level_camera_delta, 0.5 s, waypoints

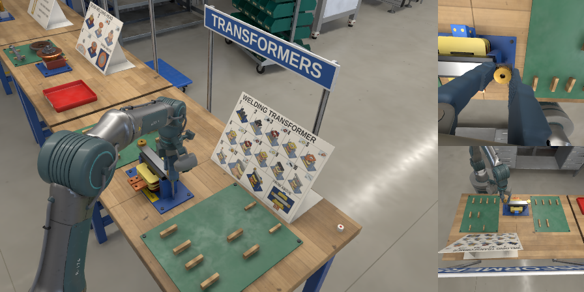R -116 794 813, 0 100 0, 42 0 -91, 31. Base. Camera 929, 3 63 77, 100 -4 0

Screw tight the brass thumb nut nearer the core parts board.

R483501503500639500491 B500499500
